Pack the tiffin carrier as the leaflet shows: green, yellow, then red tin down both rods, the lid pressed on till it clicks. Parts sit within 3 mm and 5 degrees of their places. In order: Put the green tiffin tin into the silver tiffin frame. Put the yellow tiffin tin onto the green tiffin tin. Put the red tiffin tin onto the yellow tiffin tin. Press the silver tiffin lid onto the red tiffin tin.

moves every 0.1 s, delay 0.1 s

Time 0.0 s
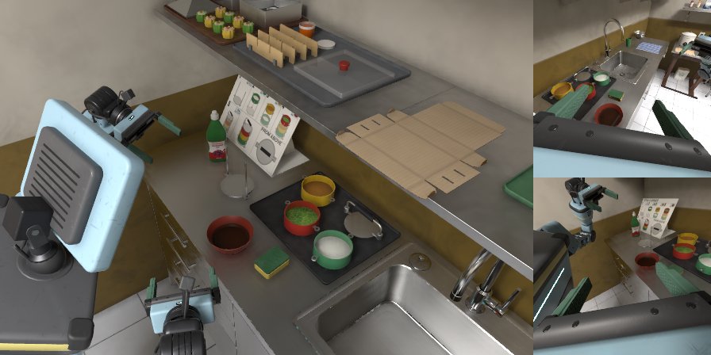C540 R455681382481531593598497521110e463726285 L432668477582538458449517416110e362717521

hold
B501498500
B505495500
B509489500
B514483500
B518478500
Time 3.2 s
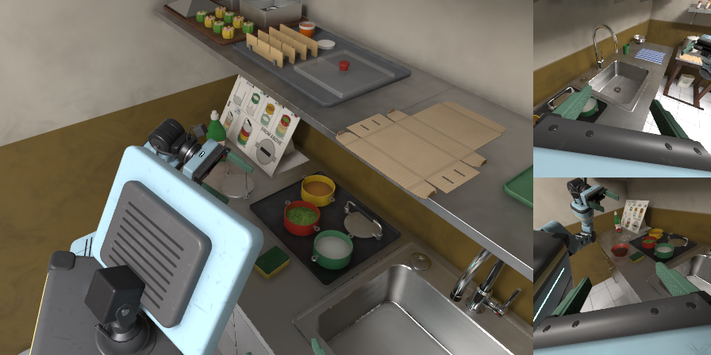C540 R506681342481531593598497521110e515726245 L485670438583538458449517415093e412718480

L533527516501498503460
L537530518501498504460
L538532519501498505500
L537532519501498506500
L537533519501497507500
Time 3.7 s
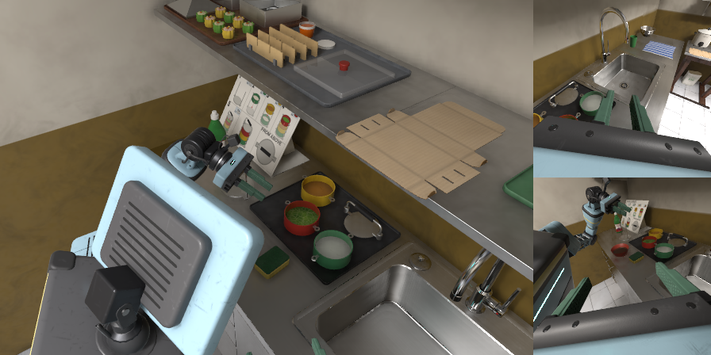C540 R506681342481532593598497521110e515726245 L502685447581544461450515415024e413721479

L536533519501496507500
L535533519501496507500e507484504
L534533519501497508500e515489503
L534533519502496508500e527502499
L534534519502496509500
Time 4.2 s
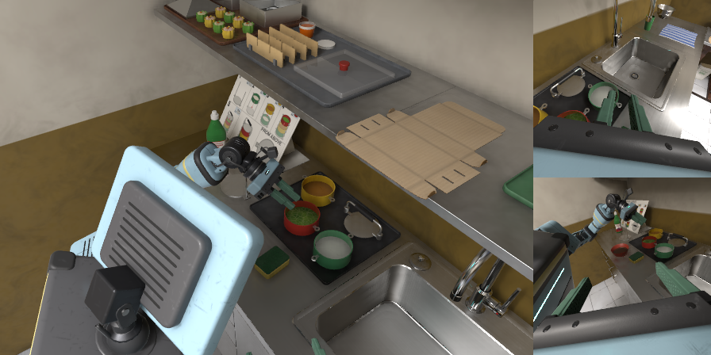C540 R506681342481532593598497521110e515726245 L522703457575556465453509412024e416714481

L535535518502496510500
L535536518502495511500
L534536518502495511500
L533537518502495511500
L530533516502495511500
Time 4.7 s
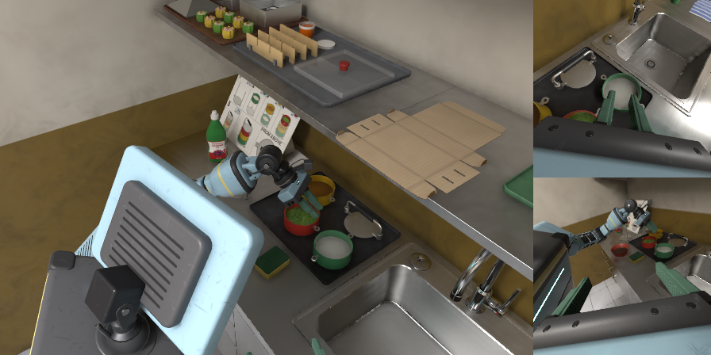C540 R506681342481532593598497521110e515726245 L540723467565571473458504409024e436720477

L526529514502496510500
L519521511502497507500
L513515507501497505500
L507507504
hold
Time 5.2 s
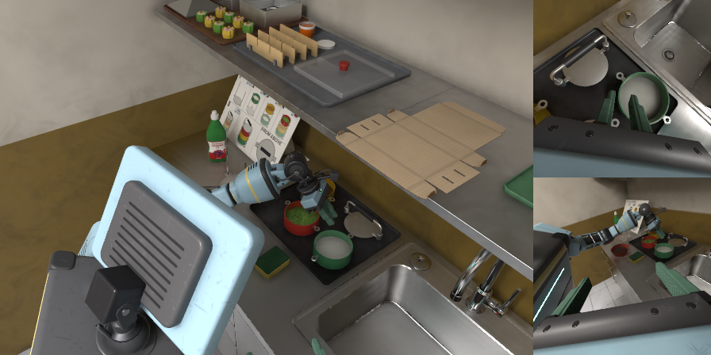C540 R506681342481532593598497521110e515726245 L552738473555581479463500407024e452720471

hold
hold
L504504498
L509509496
L512517494500500501500
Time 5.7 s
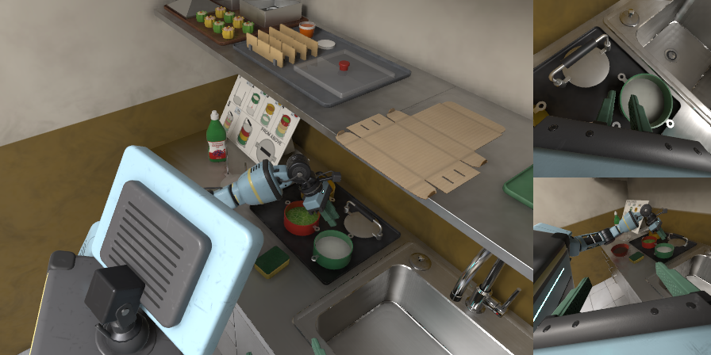C540 R506681342481531593598497521110e515726245 L554739473555581479464500407024e453721471

L512522495
L508523496
L503520499
L500516500
L500512500
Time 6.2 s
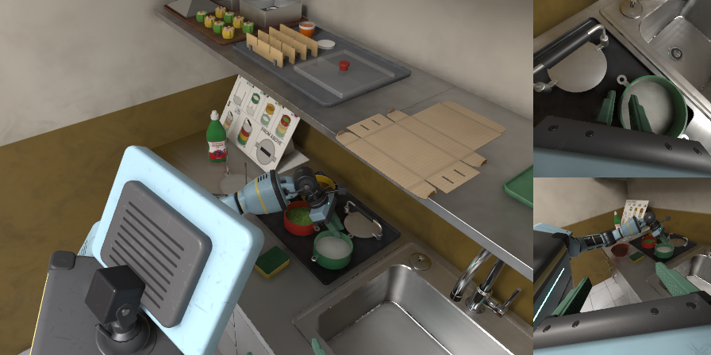C540 R506681342481531593598497521110e515726245 L558750471554582479464500407024e456724468

L500506500
hold
L500500500
L500500500500500500476
hold
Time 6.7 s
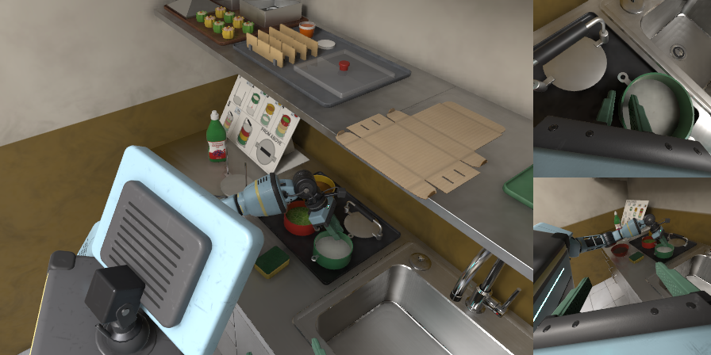C540 R506681342481531593598497521110e515726245 L558753471554582479464500407023e455725467

hold
hold
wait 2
L500493500
L499484500
L498473501500499500500
